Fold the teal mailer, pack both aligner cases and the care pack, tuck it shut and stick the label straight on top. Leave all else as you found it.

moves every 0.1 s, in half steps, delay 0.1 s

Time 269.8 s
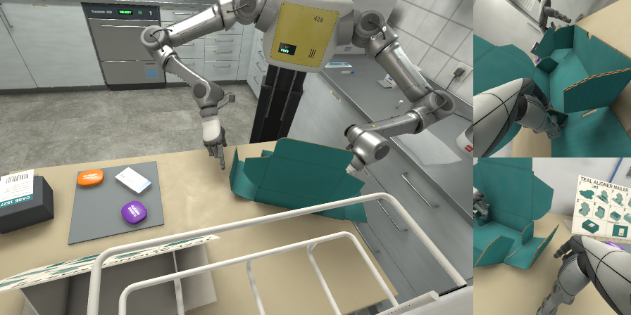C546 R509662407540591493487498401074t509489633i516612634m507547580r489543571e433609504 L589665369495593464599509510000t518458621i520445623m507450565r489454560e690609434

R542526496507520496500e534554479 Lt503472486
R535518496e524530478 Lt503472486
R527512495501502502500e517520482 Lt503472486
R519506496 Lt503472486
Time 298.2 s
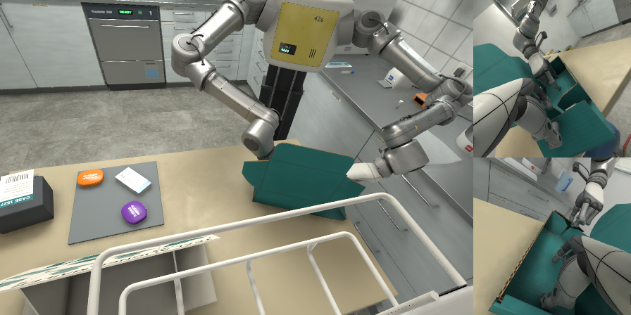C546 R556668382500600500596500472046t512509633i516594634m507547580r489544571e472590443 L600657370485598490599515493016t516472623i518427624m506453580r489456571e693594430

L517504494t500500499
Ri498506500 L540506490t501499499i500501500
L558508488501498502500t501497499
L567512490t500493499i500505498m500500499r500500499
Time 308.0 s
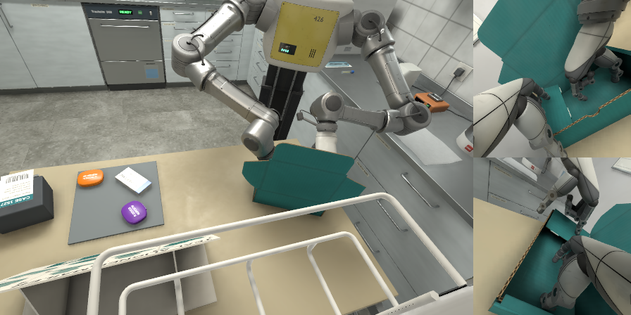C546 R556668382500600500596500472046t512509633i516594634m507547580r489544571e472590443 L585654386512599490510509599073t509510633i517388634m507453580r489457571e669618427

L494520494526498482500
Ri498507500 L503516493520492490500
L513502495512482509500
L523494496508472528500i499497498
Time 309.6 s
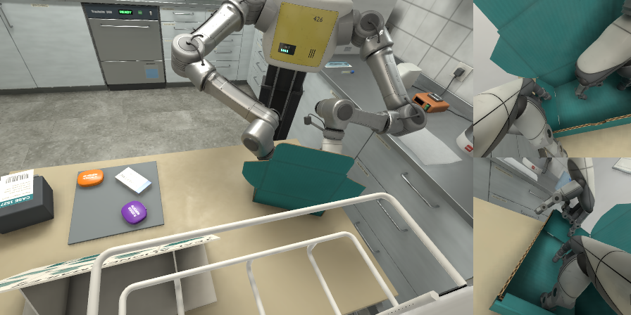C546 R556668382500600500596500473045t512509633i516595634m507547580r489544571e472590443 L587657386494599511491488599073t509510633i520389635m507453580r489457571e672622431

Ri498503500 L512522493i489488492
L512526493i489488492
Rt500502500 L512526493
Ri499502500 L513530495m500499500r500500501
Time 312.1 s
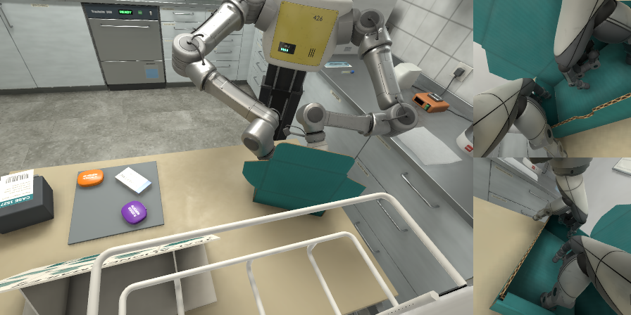C546 R556668382500600499596500473045t512510633i516595634m507547580r489544571e473590443 L589662385530595500490503599074t509510633i522387634m507453581r490457571e659620425

Ri501496500 Li481492492
Ri501496501 Li480492492
Rt500501501 Li479492492
Rt500501500 Li478492491m500499500r498501500
Ri501496501 L513544495
hold
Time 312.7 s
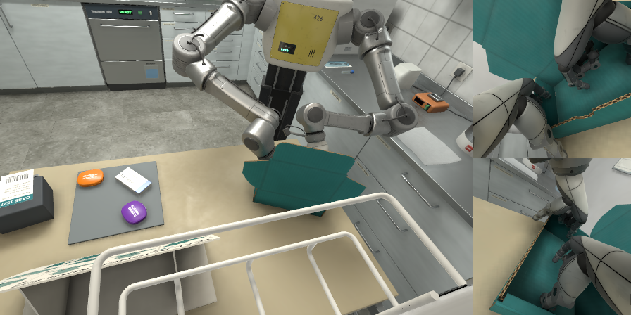C546 R556668382500600499596500473045t512509633i516594634m507547580r489544571e473590443 L589662385530595500490503599074t509510633i522387634m507453580r490457572e659620425

Ri501495501 Lm500500501
Li478491491
Rt500502501
Lr497500500
hold
Rt500503501 L513540495
Ri502495500 L513530495i477491491
L513522495
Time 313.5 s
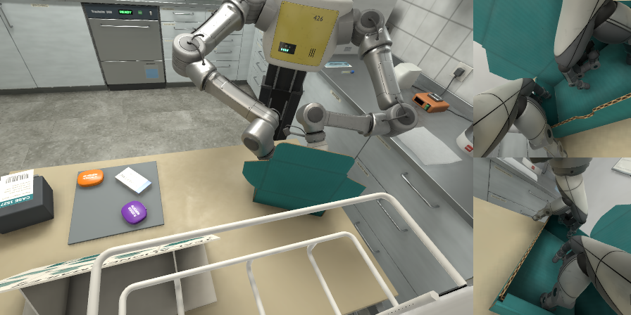C546 R556668382500600499596500473045t512509633i516594635m507547580r489544571e472590443 L589662385530595500489503599074t509510633i522386634m506453580r489457572e659620425

Lr498501499
hold
Li478491491
L513524495
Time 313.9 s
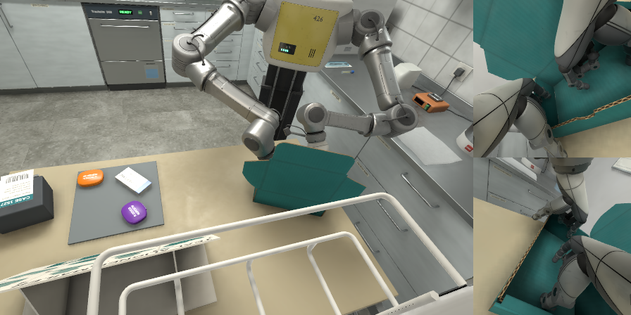C546 R556668382500600500596500472046t512509633i517594634m507547580r489544571e472590443 L589662386529596503489501599074t509510633i521386634m507453580r488457571e659620425

Rt500502500 L509520495
L501510497
Ri501494501 L495500499t501494501i489500498r501500500
L496492498t501491501i495507501
Rt500503501i500494501 L503478498502498499500t502488501i503513503
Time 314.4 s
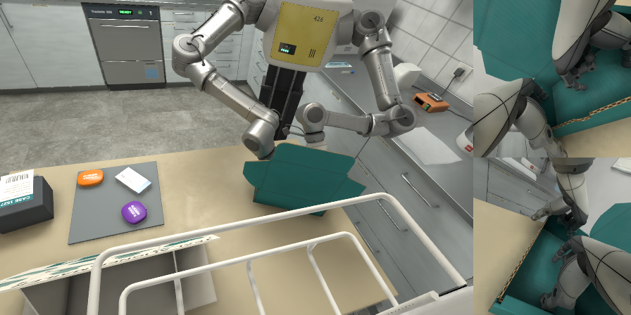C546 R556668381500600500596500472046t512509633i517594634m507547580r489544571e472590443 L587662386529595505489499599074t509509633i513384632m507453580r487457571e657621424

L501466502503510501500t502489500i503512501
R494528506t500502502i500496502 L497460502505526501500t502489497i502506499e522468487
R494500506i500497502 L497460502510544501500t502490494i500503498e538456486
R494462506t500502502i500498502e490470499 L499462503513556502500t503490491i500504499e550452491
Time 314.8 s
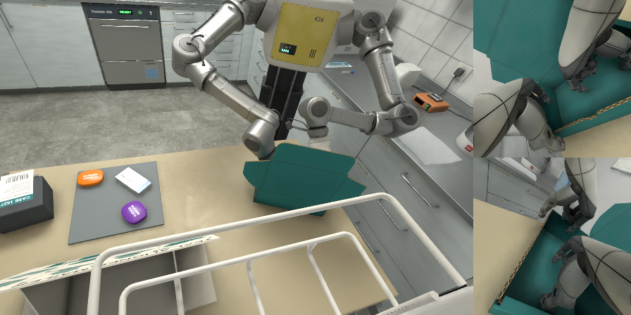C546 R556668381500600500596500472046t512508633i517593635m507547580r489544571e472590443 L587656386530595504497496600050t511494633i516401636m507453581r489457571e659617423

R498412504t500500501e485442498 L500456504513560502500t503490491i500507497e555450495
R493376504500506500500t500497500i500503500e478426502 L503454510514562503500t500498500i500510493e556450499
R475372506500524500500i500504499 L505454509514562503500t499506505i500510490e555448502
R448392503500540500500t500497499 L508458502514562503500i500510491
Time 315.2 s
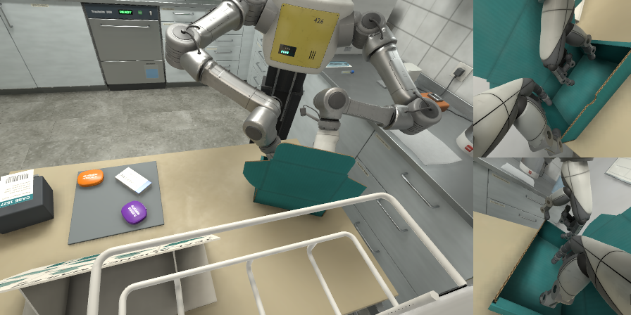C546 R555653381500600500596500470044t512510635i517592637m507547580r489544571e467580444 L587648386531595501538487592035t514482624i516410632m507453581r489457571e669607421

R412430497500548500500 L511460496514562503500i501510495
R386466494502552499500 L515462491514562503500t500496498i500501500
R372492493502552499500 L520466486514562503500t502483494i501508498m500500498r500499498
R371502496500552500500 L523468484514562503500t501496496i500502500m500500499r500499500
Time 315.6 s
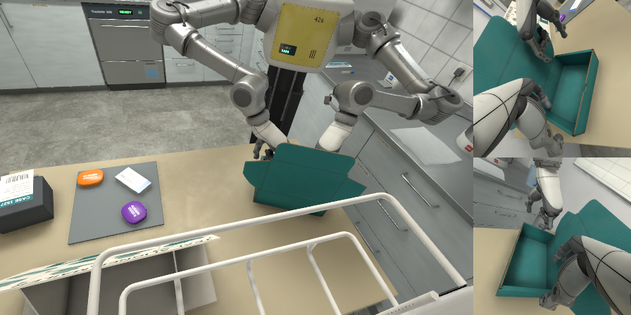C546 R539637381500600500581500441048t511507634i517595636m507547580r489544571e454569454 L590639385529596496574480564036t513489630i517421624m507453581r489457571e680596422

R371506496501552502500 L527468484514562503500t501498494i500504499m500501500
R373504495501552502500e457500556 L531472481514562503500t500499497m500500501r500500501
R373506495500550500500 L532476479514562503500t501493497
R373506495498550501500 L532480476514562503500t500491500i502511497m500500499r500500499
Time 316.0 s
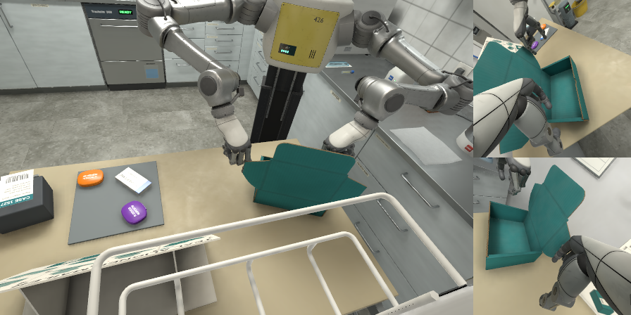C546 R512637379501600501553500415048t511507634i517595636m507547580r489544571e442569467 L595633381525596493594477523026t514481623i517424623m507453580r489456571e686586423

R372504493499552503500 L534480475514560503500t500503500i500500501m500500501r500501500
R372504493501552502500 L534482475513560502500t500502500i500498501m500500501
R372504493500550500500e482500532 L533482473508562502500t500500499m500500501r500500501
R372506493498550501500 L531484474501562502500
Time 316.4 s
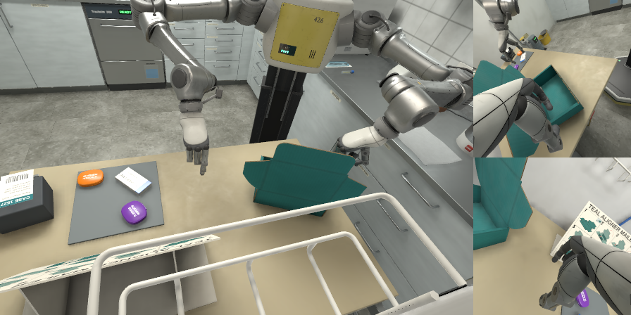C546 R485638377501600501519501402048t511507634i517595636m507547580r489544571e436570478 L601629376520598492595478479022t515478623i518426624m507453581r489457571e685581422

R370504494499552503500 L531484474495562503500
R372506493499552503500 L530486473490562503500
R372512493499552503500 L529488471489562504500
R385528495499550503500e503522493 L527488467489562504500
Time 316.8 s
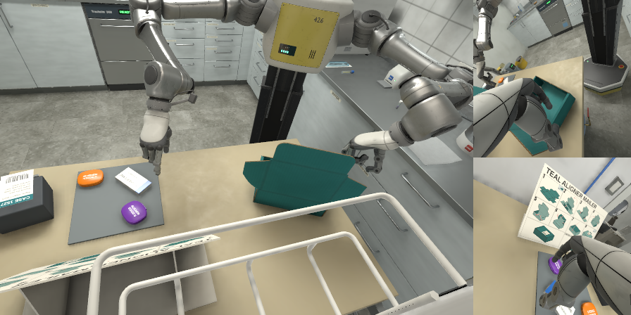C546 R457640375501600500482500402048t511507634i517595636m507547580r489544571e433570484 L607626370512598482577480439020t516475622i518424624m507453581r489456572e681580420

R411552495501548502500e510534482 L523488465489562504500
R441564496501540502500e514542477 L520490463489562504500
R473562498499524503500e514542480 L517490459489562504500
R494546501e510532482 L514492461488560503500
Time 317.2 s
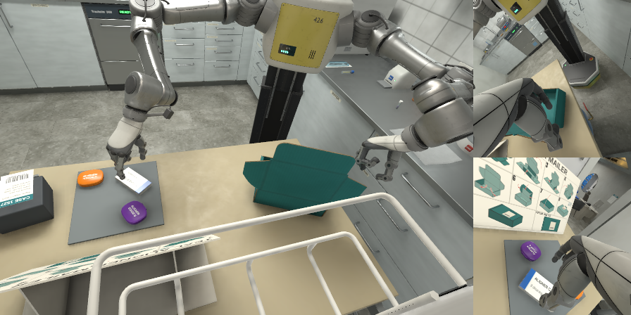C546 R437649374501600501450501413048t511507634i517595636m507547580r489544571e433576483 L611623362497596472544476413020t516475622i518424624m507453581r489456572e677578417

R502524503 L510492466488558503500e457480479
R504506502 L506494471489554502500e462470483
L504494476490548503500e467462485
L504498484492538502500e479472492
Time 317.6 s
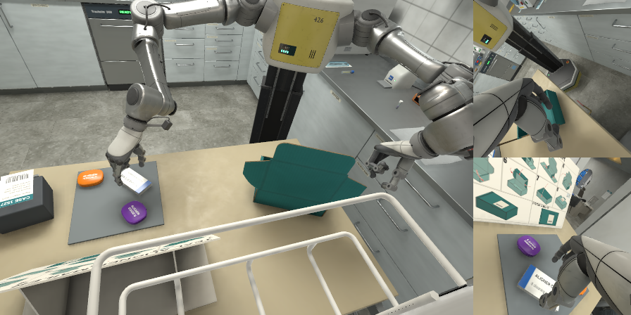C546 R436655374500600500447500415048t511507634i517595636m507547580r489544571e434579482 L612622354481593470506470405020t516475622i518424624m507453581r489456572e670574414

Le487482494
L504498500497506499500
hold
L502498503
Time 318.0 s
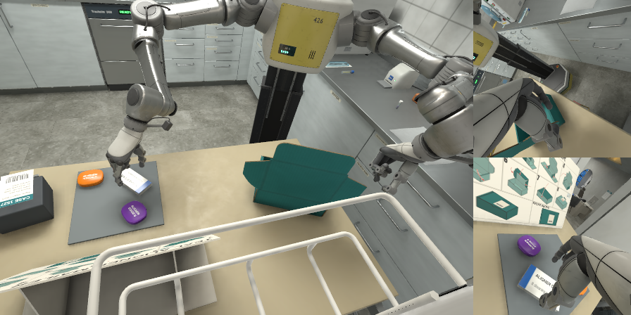C546 R436655374500600500447500415048t511507634i517595636m507547580r489544571e434580482 L612622351475592470490467406020t516475622i518424624m507453581r489456572e668570413

hold
hold
R504496502 L503498505
L504496507
hold
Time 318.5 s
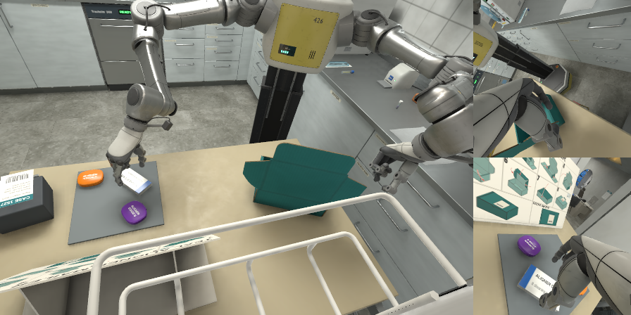C546 R436655374500600500447500415048t511507634i517595636m507547580r489544571e434580482 L612622352475592470489467406020t516475622i518424624m507453581r489456572e669570413

R502496503
hold
hold
Rt500499500i500501500m500500501
Rt499496500i501505500m499501510r500499504
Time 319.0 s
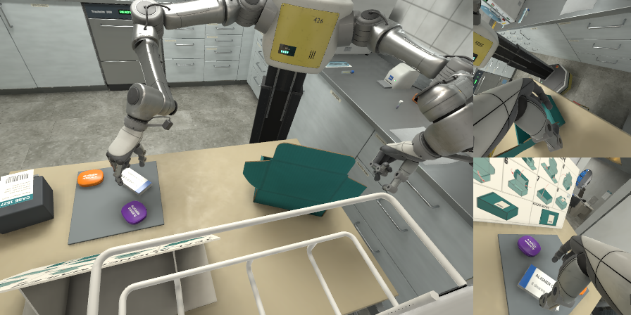C546 R436655374500600500447500415048t511507634i517595636m507547580r489544571e434579482 L612621352475592470490467406020t516475622i518424624m507453581r489456572e669570414

Rt498491500i504510500m499509531r499499522
Rt498486500i506514500m499538550r498524552
Rt498487499i507509500m501561543r499553555
Ri504505500m501555523r500566535
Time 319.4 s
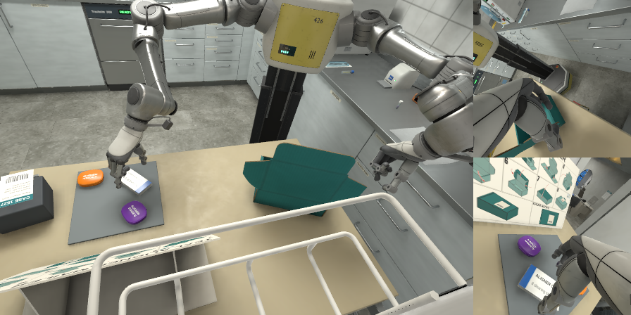C546 R436655374500600500447500415077t509495634i522609636m506567624r488551611e434579482 L612621352475592470490467406020t516475622i518424624m507453581r489456572e669570414

Ri502502499m500530504r501548509
Rm500511499
Rr500508498
Lt500500501i500499501
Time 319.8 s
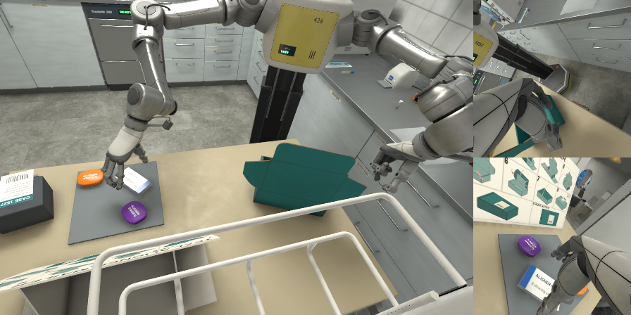C546 R436655374500600500447500415104t509490633i524608636m506611635r488611632e434579482 L612621352475592470490467406020t516475622i518424624m507453581r489456572e669570414

Lt499505506i500492507m500499509r500501504
Lt496517512i502478512m499487534r500501522
Lt494529511i505471510m499465549r498475551
Lt495529505i506477504m500440542r498447555
Li503486499m501448521r498436535
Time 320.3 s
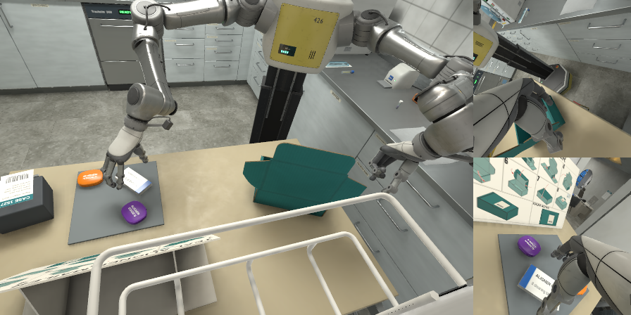C546 R436655374500600500447500415104t509490633i524607636m506612635r488613631e434579482 L612621352475592470490467406053t512491634i519402636m505442614r489456597e669570414

Lt499508498i503494499m501470505r502453509
Lm501488500r502478499
Li502499500r501491498
R500504504t501505501i501502499m500496500r500496500 Lr500496499
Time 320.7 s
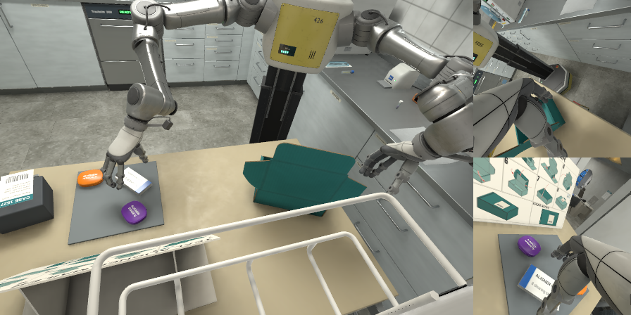C546 R436655374500600500447500415104t509490633i524607636m506612635r488613631e434579482 L612621352475592470490467406104t509510633i524389635m507390636r488391632e669570414

R499518510500502500500t501509501i501499499m500493500r500492500
R497534511t502511500i500496499m500490500r500490500
R499544510500502500500t502511500i500496498m500489500r500489500
R500546507t501503500m500494500r500494500
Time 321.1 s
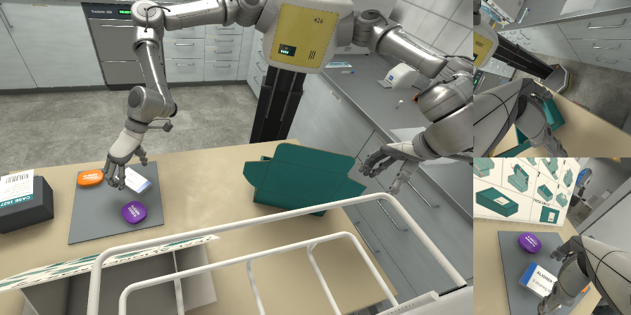C546 R436659375500600500447500416090t510498634i525604637m506606635r488605631e434581482 L612621352475592470490467406104t509510633i525388635m507388636r488387631e669570414

R500536504500502500500t501503500m500495500r500495500
R502524503i500497500m500497500
Ri500498500m500499500
Rt500508500i500494500m500498500
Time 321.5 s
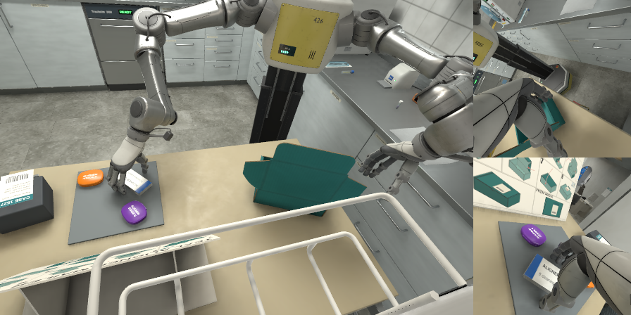C546 R436667376501600501446501416079t511504634i525600635m506598635r488598631e435586482 L612621352475592470490467406104t509510633i525388635m507388636r488387631e669570414

Rt500501500i500498500m500499500
Rt500502500i500497500m500497500r500496500
Rt500503500i500495500m500495500r500494500
Ri500494500
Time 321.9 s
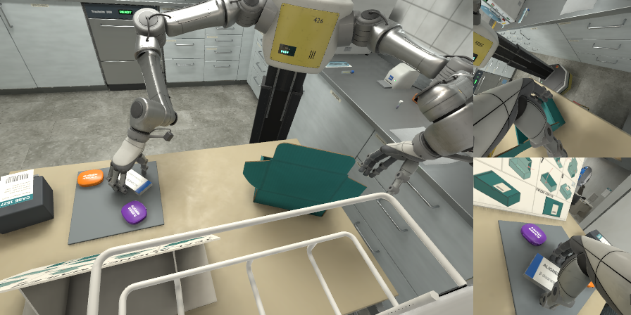C546 R436667376500600500446500416073t512508634i525596635m506597635r488596631e435587482 L612621352475592470490467406104t509510633i525388635m507388636r488387631e669570414

Rt501504500i500494500m500495500r500494500
Rt501504500i500494500m500495500r500495500
Rt501504500i500495500m500495500r500495500
Rt501504500i500495500m500495500r500495500
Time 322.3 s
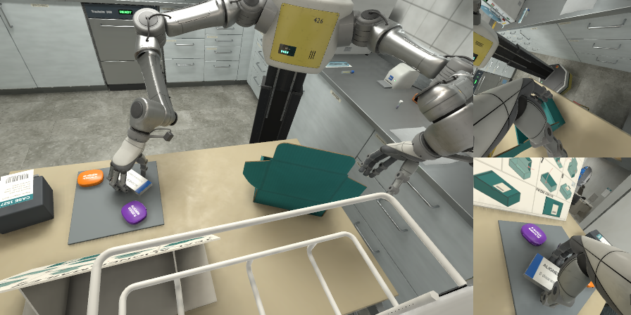C546 R436667376500600500446500416062t512512634i525589635m506591635r488589631e435587482 L612621352475592470490467406104t509510633i525388635m507388636r488387631e669570414

Rt501504500i500495500m500495500r500495500
Rt501504500i500495500m500495500r500495500
Rt500499500i501500500m500495500r500499500
Ri500501500m500495500r500501500
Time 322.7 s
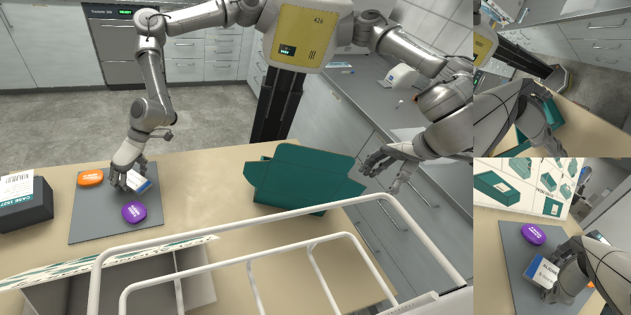C546 R436667376500600500445500416054t513515634i525584635m506586635r488584631e435587482 L612621352475592470490467406104t509510633i525388635m507388636r488387631e669570414

Rm500495500
Rt501507500i500497500m501500500r500499500
Rt501514499i500493500m500499500
Rt502521497i499490499m500497499r500498500
Rt501518497m500496499r500498500
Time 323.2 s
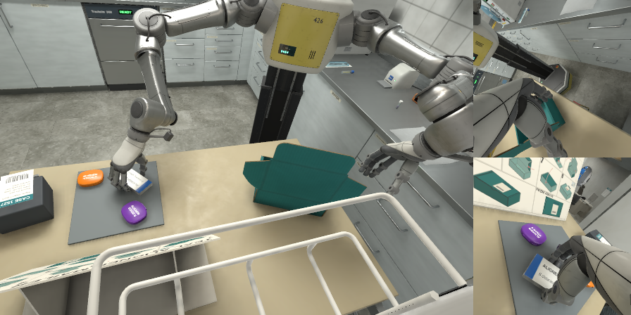C546 R436667376500600500445500416051t513516634i525583636m506584635r488584631e435587482 L612621352475592470490467406104t509510633i525388635m507388636r488387631e669570414

Rt501518497i499489498m500493498r500497500
Rt501517497
Rt501517497
Rt501518497m500494499
Rt501518497
R502486503t501518497 Lt501495501i500504501m500503500r500504500
R501460502t501518497 Lt501492501i500507501m500506500r500507500
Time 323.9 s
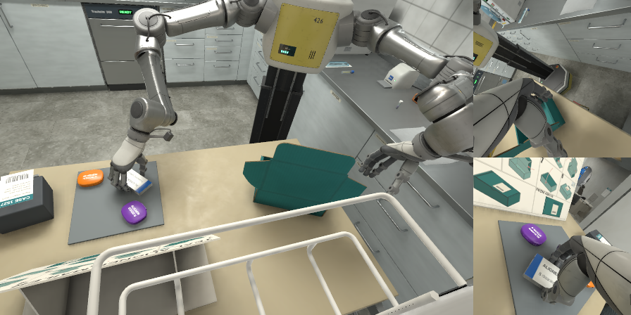C546 R436667376500600500445501416050t513517634i525582635m506583635r488583631e435587482 L612621352475592470490467406104t509510633i525388635m507388636r488387631e669570414

R503424501t501518498 Lt502489500i500510500m500509499r500510500
R511394503500498500500t501518498e492442502 Lt502490500i500510500m500511500r500510500
R532388502500494500500t501518497e495436503 Lt502491500i500510500m500511500r500511500
R567402502500490500500t501519497r500497499 Lt502491500i500510500m500511500r500511500
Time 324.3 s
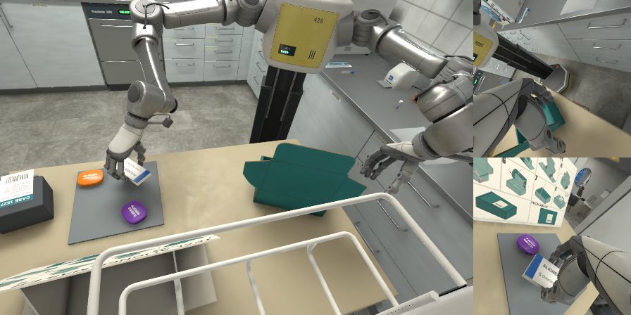C546 R437651376500600500446500416050t513517634i525582635m506583635r488583631e433579483 L612621352475592470490467406081t511497634i525400636m507399635r489399631e669570414

R597432502500488500500t501518497 Lt502490500i500510500m500511500r500511500
R618464502500488500500t501518497 Lt502489500i500510500m500511500r500511500
R628486503502488499500t501518497r500498500 Lt502490500i500510500m500511500r500511500
R632494502502488499500t501518497e525506452 Lt502490500i500511500m500511500r500511500
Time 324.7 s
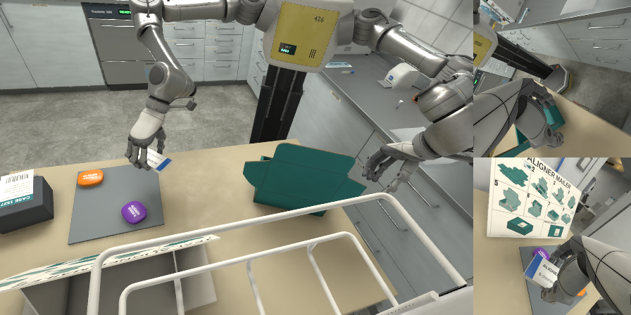C546 R457639376500600499453499412050t513517634i525582635m506583635r488583631e433572482 L612621352475592470490467406056t513485634i525413636m507413635r489413631e669569414

R630494503502488499500t501518497 Lt501491500i500505500m500507500r500505500
R630494506502488499500t501518497 L502498503t500498500i500506500m500505500r500505500
R630492506500488500500t501518497 Lt500498500m500504500r500503500
R629494504500488500500t501518497e543516439 Lm500501500
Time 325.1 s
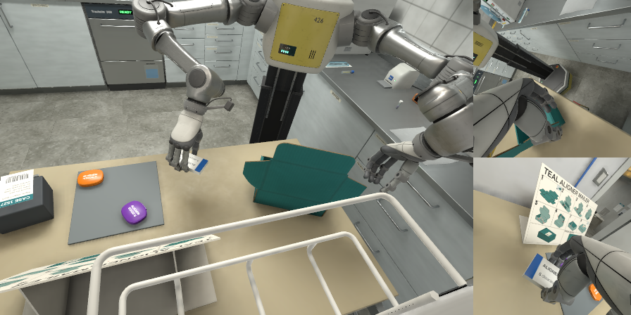C546 R484639377500600500460500408050t513517634i525582635m506583635r488583631e438574473 L612621352475592470490467406038t514477634i525422636m507422635r489422631e669569414

R629494504500488500500t501518497e550516435 Lt501489498i500507498m500503499
R627496505502488499500t501518497e554512435 Lt500499500i500501500m500501500
R626494504502488499500t501518497 Lt500497500i500502500m500502500
R627494505502486499500t501518497 Lt499504501i500497501m500500501
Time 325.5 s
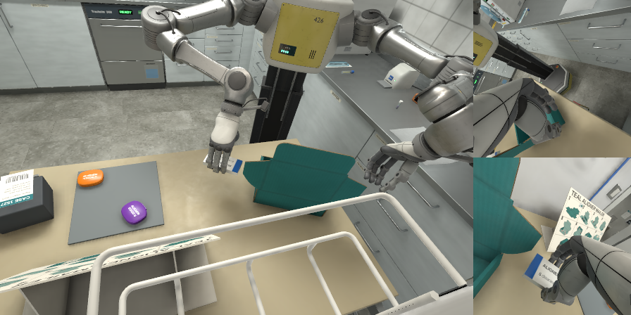C546 R510638377500600500468500405050t513517634i525582635m506583635r488583631e448577461 L612621352475592470490467406030t515472633i525427635m507425635r489423631e669569414

R627494505499486498500t501518497
R627496505499488498500t501518497e577514438 Lm500499500
R627494505500488500500t501518497e581508440
R627494505500488500500t500518497e589506442
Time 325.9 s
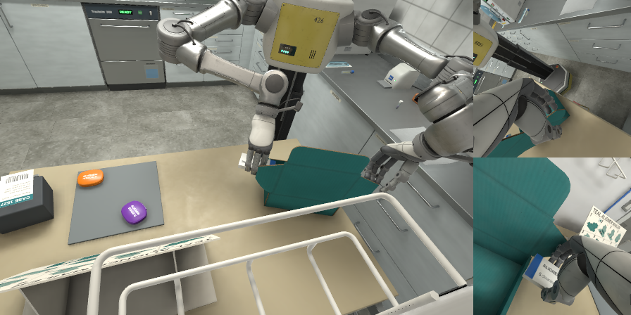C546 R537637378501600500477500403050t513517634i525582635m506583635r488583631e462580448 L613621352475592470490467406034t514474634i525425636m507425635r489423631e669570414

R624500505500490500500t500518497e592512447
R620514505t500518497e599522452
R601544505t500518497e591538464
R568580504t500518497e567556483
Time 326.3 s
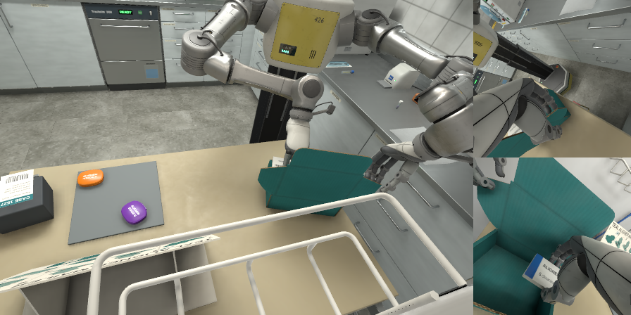C546 R563639378500600501483501402050t513517634i525582635m506583635r488583631e481583437 L613622352475592470490467406034t514474634i525425636m507424635r489423631e669570414

R531604505t500518497e538568501
R505604504t500518497e518566510
R493588504t500518497e507552512
R491570505t500518497
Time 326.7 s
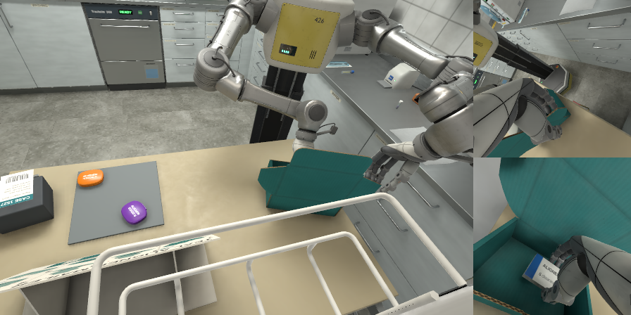C546 R569659378500600501483501402050t513517634i525582635m506583635r488583631e491594436 L613622352475592470490467406034t514474634i525425636m507424635r489423631e669569414

R496546505t500510499i500495500m500497500r500499500
R497520502t500501500i500499500m500499500r500499500
R497504502t500499500i500501500m500501500r500501500
hold
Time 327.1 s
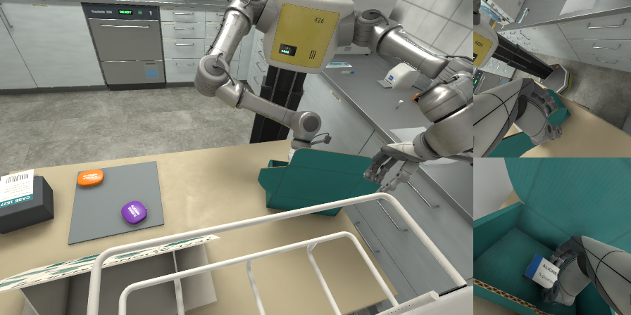C546 R569668379500600501483501401052t513515634i525583636m507583636r488583631e491601437 L613622352475592470490467406034t514474634i525425636m507424635r489423631e669570414

Rt500500499i500501500m500501500r500502500
Rt500499500i500501500m500501500
Rt499496500i500505500m500504500r500505500
Rt499494500i500507500m500507500r500507500
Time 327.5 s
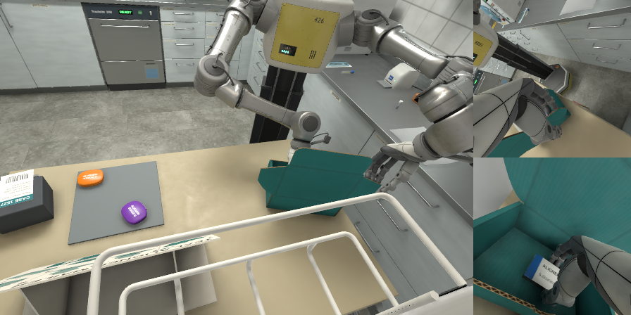C546 R569668379500600501483501402055t513514634i525585635m507585635r488585631e491601438 L613622352475592470490467406034t514474634i525425636m507424635r489423631e669570414

Rt499496500
Rt500499500
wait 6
R495498503 L496496505
hold
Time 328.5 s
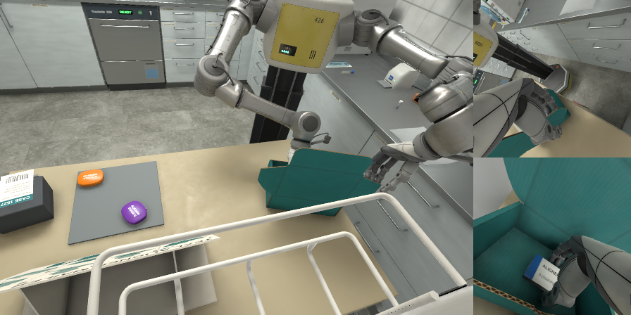C546 R569668379500600501483501402065t512510634i525591636m507591635r488592631e491601438 L613622352475592470490467406034t514474634i525425636m507424635r489423631e669570414

hold
hold
R499470503t500499500i500502500m500501500r500502500
R498436501t499496500i500505500m500505500r500505500e494462490
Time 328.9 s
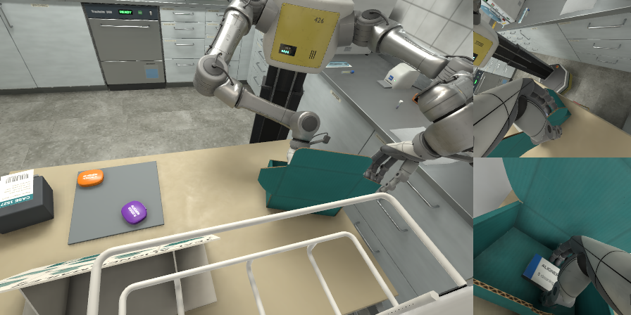C546 R568668379500600501483501402065t512510634i525591636m507591635r488592631e491601438 L612621352475592470490467406034t514474634i525425636m507424635r489423631e669569414

R495402503t499492500i500508500m500508500r500508500e487440487
R486384504t498490500i500510500m500510500r500510500e479430489
R459386501500504500500t499491500i500509500m500509500r500509500e462434499
R427404499500510500500e444442512
